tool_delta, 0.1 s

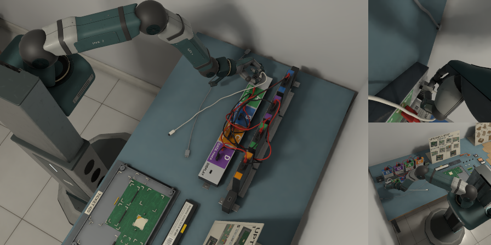R 201 1378 865, 79 44 -43, 44 8 89, 1, tips 18 35 107, 19 57 108, 7 45 63. Base. Camera 1431, -7 89 45, 100 7 0

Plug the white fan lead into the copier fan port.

R501498502500500504499t502505498i500495498m500500500 B500500500
